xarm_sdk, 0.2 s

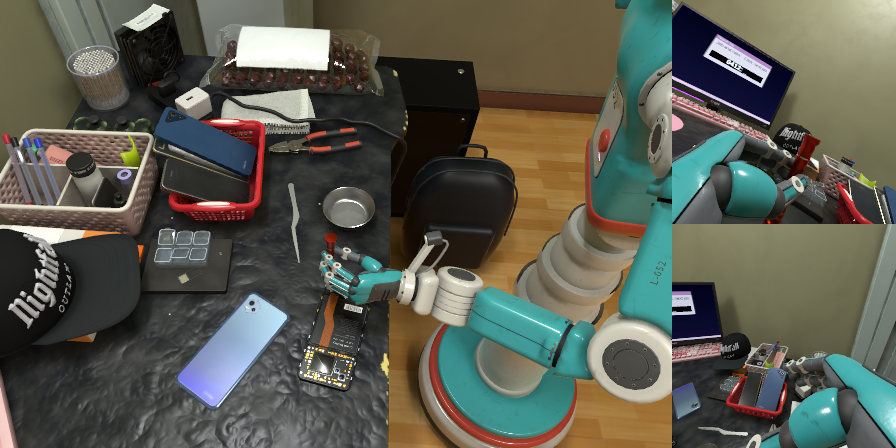R 422 -94 344, -5 79 -61, 99 10 5, 63, tips 10 -8 81, 14 69 82, 3 70 83, -8 70 80, -19 69 68. L 390 238 95, 90 -45 0, -43 -86 -26, 6, tips 12 -25 81, 13 -42 84, 2 -40 83, -9 -39 81, -14 -26 40. Camera 300 585 632, 15 -59 -80, -96 -27 2
right.set_servo_cartesian([422.4, -94.4, 344.1, 175.1, -52.2, 99.8])
right.set_gripper_position(850)
right.move_thumb(9.8, -7.6, 81.3)
right.move_index(13.9, 69.4, 82.1)
right.move_middle(2.6, 69.8, 82.7)
right.move_ring(-8.3, 70.1, 80.3)
right.move_little(-18.6, 68.6, 67.6)
left.set_servo_cartesian([389.5, 238.2, 94.5, -90.0, -74.9, -116.5])
left.set_gripper_position(82)
left.move_thumb(12.2, -25.3, 81.2)
left.move_index(13.3, -42.3, 84.1)
left.move_middle(2.4, -40.3, 83.4)
left.move_ring(-8.5, -38.7, 80.5)
left.move_little(-14.3, -25.8, 39.8)

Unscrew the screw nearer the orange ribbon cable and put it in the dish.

right.set_servo_cartesian([422.3, -94.4, 344.1, 174.9, -52.2, 99.8])
left.set_servo_cartesian([390.0, 236.5, 94.8, -89.2, -74.5, -108.8])
left.set_gripper_position(0)
left.move_thumb(11.1, -39.0, 75.2)
left.move_index(13.1, -31.5, 80.8)
left.move_middle(2.8, -35.0, 81.1)
left.move_ring(-8.3, -37.6, 80.2)
left.move_little(-13.5, -25.9, 39.5)
